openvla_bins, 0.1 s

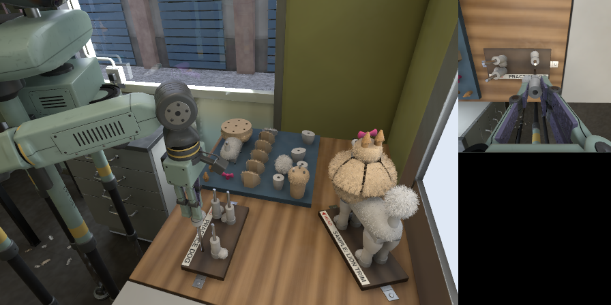R -76 118 636, 7 82 58, -31 56 -77, 21. Base. Camera 631, -7 -82 -57

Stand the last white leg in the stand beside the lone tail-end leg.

129 135 133 128 128 128 38 128 128 128
